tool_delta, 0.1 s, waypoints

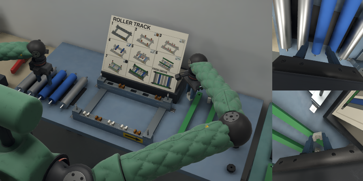R 255 1235 1253, -7 100 5, -46 -7 89, 29. L -489 1235 1356, 0 100 0, 90 0 -43, 57. Base. Camera 1322, -1 69 72, 100 1 0

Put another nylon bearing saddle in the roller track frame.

R536479495500499473471 L500500500500500501500 B500500500
